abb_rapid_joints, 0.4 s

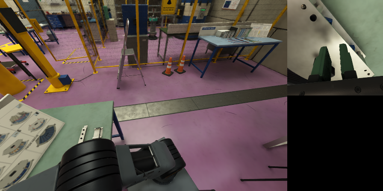R joints -86 35 83 0 62 -49, 102 522 132, 1 1 -100, 72 70 1, 18. Torso joints 494. Base. Camera 12 130 674, 63 -32 -71, -45 -89 0
MoveAbsJ [-85.5,34.5,83.4,-0.4,61.6,-48.5], vmax, fine, tool0;
g_MoveTo 18.4;
Set_torso [494.0];
Set_base [0.0,0.0,0.0];

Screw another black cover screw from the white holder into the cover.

MoveAbsJ [-74.9,30.5,89.1,-0.3,59.8,-34.7], vmax, fine, tool0;
